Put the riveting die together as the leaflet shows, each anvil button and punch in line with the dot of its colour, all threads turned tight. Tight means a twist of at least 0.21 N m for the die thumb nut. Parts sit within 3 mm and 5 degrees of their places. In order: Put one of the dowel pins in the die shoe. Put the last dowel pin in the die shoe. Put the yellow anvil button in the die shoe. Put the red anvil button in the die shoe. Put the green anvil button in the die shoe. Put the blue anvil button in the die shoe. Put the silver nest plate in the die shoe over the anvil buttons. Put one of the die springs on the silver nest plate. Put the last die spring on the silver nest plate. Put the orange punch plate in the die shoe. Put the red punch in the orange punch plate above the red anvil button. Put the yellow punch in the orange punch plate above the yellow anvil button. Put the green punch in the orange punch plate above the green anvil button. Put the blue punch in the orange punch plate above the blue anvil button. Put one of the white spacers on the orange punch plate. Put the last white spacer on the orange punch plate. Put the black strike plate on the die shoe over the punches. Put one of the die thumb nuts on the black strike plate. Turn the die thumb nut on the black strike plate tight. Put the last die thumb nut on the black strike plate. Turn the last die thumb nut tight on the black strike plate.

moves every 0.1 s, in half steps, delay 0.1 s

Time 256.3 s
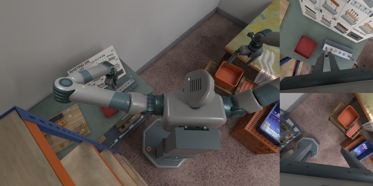C565 R671737419500600500600500497128e697630348 L441775395501600500529500596020e406662332

L500536498
L500538498
L500544498
L502558498
L502572498
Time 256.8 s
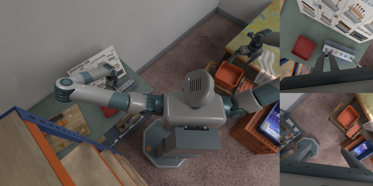C565 R671737419500600500600500497128e697630348 L441782395501600499529500596020e404666334

L502578498
L502572498
L502556498
L502536498
L501520496
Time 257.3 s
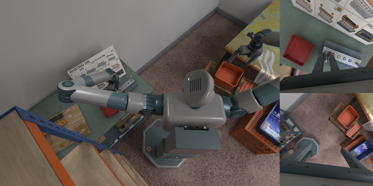C565 R671737419500600500600500497128e697630348 L441797395501600499529500596020e400681338

hold
hold
hold
hold
L502500498500500500514
hold
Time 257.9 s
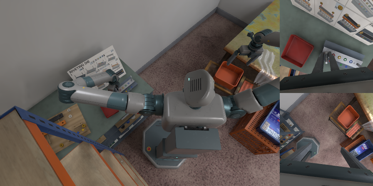C565 R671737419500600500600500497128e697630348 L441798395500600500529500596022e400682339

hold
hold
L500488498
L500468498
L500438498
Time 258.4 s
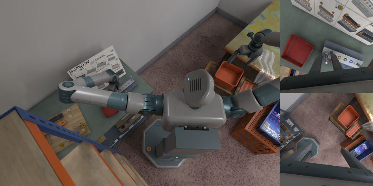C565 R671737419500600500600500497128e697630348 L441797395500600500529500596034e400681338

L502404498
L485390494500504500500
L458392486500510498500e537396446
L422414477497518496500e535412432
L392444467497526494500
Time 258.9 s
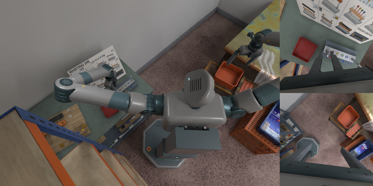C565 R671737419500600500600500497128e697630348 L437780394500600500532500595034e405665334

L373472460497532494500
L364490453497534494500
L363500447497536496500
L364506443497538496500
L368508436495538497500
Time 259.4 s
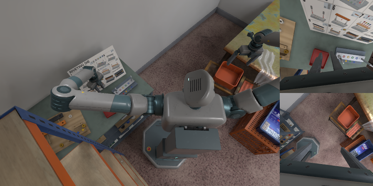C565 R671737419500600500600500497128e697630348 L409775385505600498554499584034e409658317

L369508432495540497500
L370508428495540497500
L374510423496540499500
L377510419496540499500
L381510416494540499500
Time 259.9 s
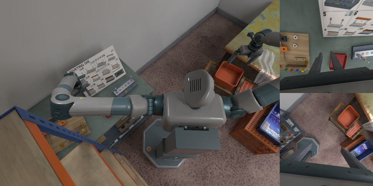C565 R671737419500600500600500497128e697630348 L383777371507600494575499566034e407663310

L384510410494540499500
L387508405494540499500
L393508400494542499500
L396508396494542499500
L401508391494542499500
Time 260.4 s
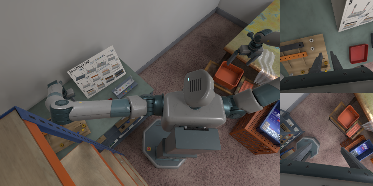C565 R671737419500600500600500497128e697630348 L362779354507599489589499546034e406668307

L407508386494540499500
L411508384494540501500
L416508379492540501500
L420508376492540501500
L425508373492540501500
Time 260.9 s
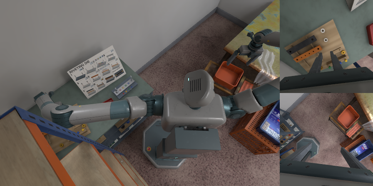C565 R671737419500600500600500497128e697630348 L342782329504598483599499516034e405676302

L429508371494540501500
L435508368494540501500
L438506365492540503500
L444506363492538503500
L448510362492538503500
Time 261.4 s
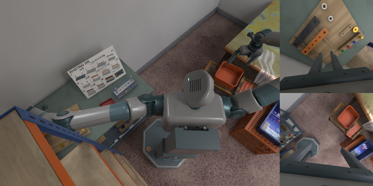C565 R671737419500600500600500497128e697630348 L329784305499598479600499491034e404682298

L454514361494536503500e502542469
L458522365494534503500
L463530370494532503500
L472536393494526503500
L483540424496520503500
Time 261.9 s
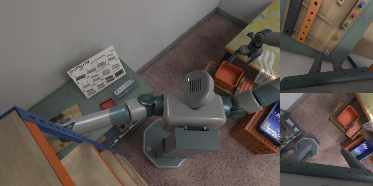C565 R671737419500600500600500497128e697630349 L320788278493597477595499468034e405691291

L491532455496512503500
L497520478
L499506490
hold
hold
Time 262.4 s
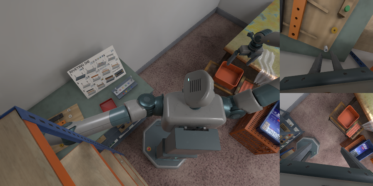C565 R671737419500600500600500497128e697630349 L318793270490597476592500461034e405699289

L502498500
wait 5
L502498500
hold
hold
L502490500502500500540
L502484500502500500540
L502484500502500500540
L504490497500500500540
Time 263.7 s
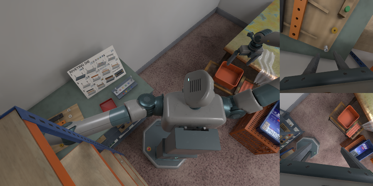C565 R671737419500600500600500497128e697630349 L318792271490597476592500461083e405698289

L504496497500500500540
L502498498500500500516
hold
hold
hold
